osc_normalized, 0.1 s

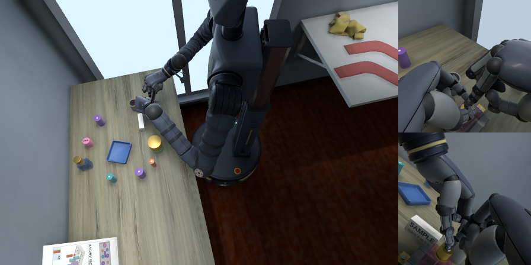R 420 19 136, 40 31 -86, 76 42 50, 0, tips 21 44 81, 17 47 124, 6 43 74, -10 40 66, -22 38 60. L 426 29 118, -14 -61 -78, -97 23 0, 3, tips 16 -34 124, 16 -60 125, 7 -44 67, -10 -42 60, -22 -41 55. Base. Camera 120 673 1107, 5 -43 -90, -100 -4 -3

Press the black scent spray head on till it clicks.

[0.000, 0.000, 0.000, 0.000, 0.000, 0.000, 1.00, 0.000, 0.000, 0.000, 0.000, 0.000, 0.000, 0.000, 0.000, 0.000, 0.000, 0.000, 0.000, 0.000, 0.000, 0.000, 0.000, 0.000, 0.000, 0.000, 0.000, 0.000, 0.99, 0.000, 0.000, 0.000, 0.000, 0.000, 0.000, 0.000, 0.000, 0.000, 0.000, 0.000, 0.000, 0.000, 0.000, 0.000, 0.000, 0.000, 0.000]
